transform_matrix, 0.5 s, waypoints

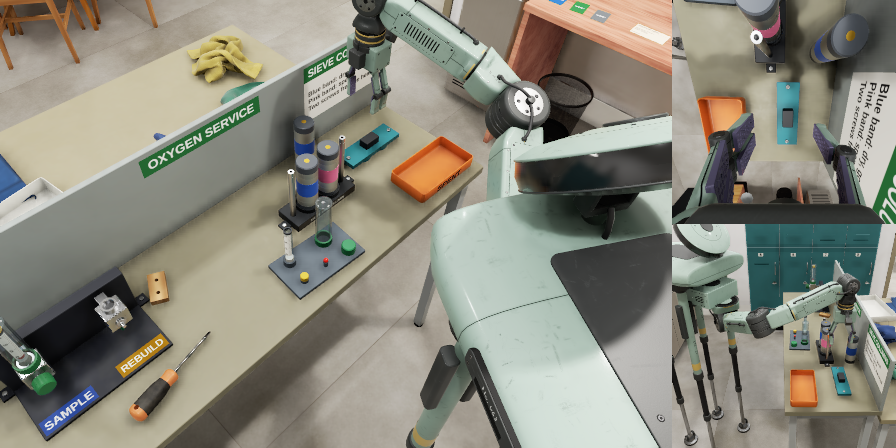R 783 95 202, 0 0 -100, 84 53 0, 72. Base. Camera -168 407 961, 61 -16 -78, -23 -97 3
matrix: -0.535 0.845 0.003 0.783 0.845 0.535 0.002 0.095 0.000 0.003 -1.000 0.202; gripper: 0.072
base: 0.000 0.000 0.000

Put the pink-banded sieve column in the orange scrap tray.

matrix: -0.535 0.845 0.001 0.692 0.845 0.535 0.002 0.189 0.001 0.001 -1.000 0.196
